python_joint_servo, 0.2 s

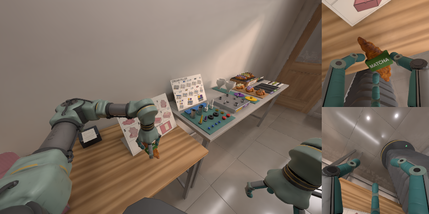R joints 93 57 -93 130 -123 107 69, 379 -249 961, 0 0 -100, -87 50 0, 80, tips 0 -48 146, 42 24 146, -42 24 146. L joints 88 50 -87 123 -127 113 12, 411 219 962, 0 0 -100, 91 -41 0, 64, tips 0 46 146, 32 -17 146, -33 -18 146. Torso joints 370. Base. Camera 110 33 1428, 79 32 -53, 38 -93 0
right.servo_j([1.631, 0.990, -1.627, 2.267, -2.147, 1.873, 1.202])
right.gripper.move(0.080)
right.move_thumb(0.000, -0.048, 0.146)
right.move_index(0.042, 0.024, 0.146)
right.move_middle(-0.042, 0.024, 0.146)
left.servo_j([1.541, 0.873, -1.512, 2.154, -2.213, 1.964, 0.210])
left.gripper.move(0.064)
left.move_thumb(0.000, 0.046, 0.146)
left.move_index(0.032, -0.017, 0.146)
left.move_middle(-0.033, -0.018, 0.146)
torso.move(0.370)
base.move(0.000, 0.000, 0.000)

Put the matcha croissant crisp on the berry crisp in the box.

right.servo_j([1.631, 0.991, -1.627, 2.267, -2.147, 1.872, 1.201])
right.move_middle(-0.042, 0.023, 0.146)
left.servo_j([1.541, 0.872, -1.512, 2.153, -2.214, 1.964, 0.210])
left.gripper.move(0.049)
left.move_thumb(0.000, 0.042, 0.146)
left.move_index(0.031, -0.013, 0.145)
left.move_middle(-0.031, -0.015, 0.145)
base.move(-0.013, 0.001, 0.120)
